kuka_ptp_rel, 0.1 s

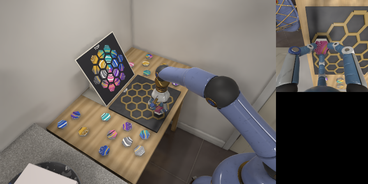R joints 17 47 -32 84 28 57 -5, 489 -319 75, 0 2 -100, 63 -77 -1, 34, tips 0 -25 147, 22 12 147, -22 12 147. Torso joints 528. Base. Camera 486 320 892, 12 -66 -74, -98 -17 -1

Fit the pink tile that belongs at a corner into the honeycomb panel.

PTP_REL {A1 0.08, A2 0.20, A3 0.04, A4 -0.13, A5 0.07, A6 -0.02, A7 0.10}
GRIP(19.0)
